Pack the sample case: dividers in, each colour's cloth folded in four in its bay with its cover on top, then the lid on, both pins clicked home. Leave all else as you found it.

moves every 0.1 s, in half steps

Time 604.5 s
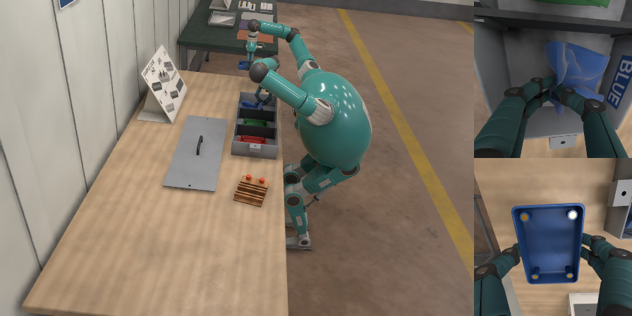C535 R537727808500600500492500400079t500448645i512544647m488544647e600689843 L557753741489599501401489507000t500508645i512496646m488495647e540679670

L508522499500500487500
L506516499499500492500
L503510500499500494500
L500506500
L500502500
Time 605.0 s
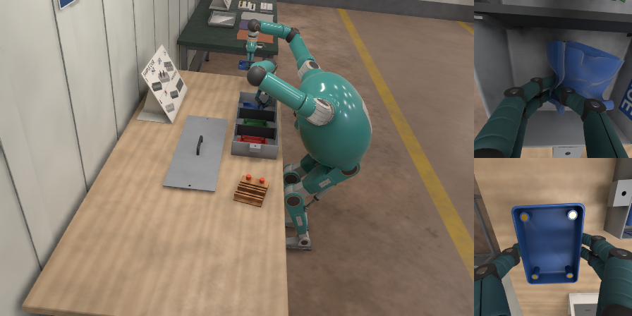C535 R537727808500600500492500400079t500448645i512544647m488544647e600689843 L558756741495600500400495508000t500508645i512496646m488495647e539683670

hold
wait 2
L500504500
L503508500500500497500
L503516500499500494500
L503522500501500493500
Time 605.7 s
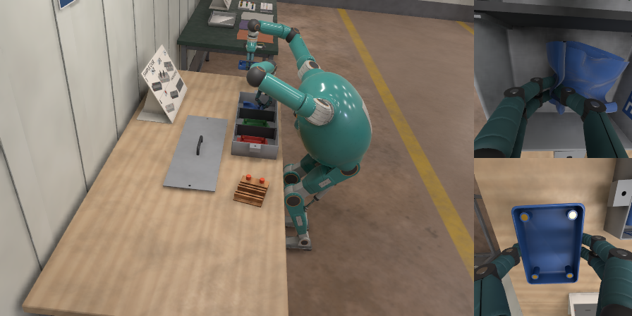C535 R537727808500600500492500400079t500448645i512544647m488544647e600689843 L558758741497600500400497507000t500508645i512496646m488495647e538684670

L500518500499500494500
L498510499498500496500
L500504500
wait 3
Lt500476485i500518490m500518489
Lt500494494i500500497m500501496
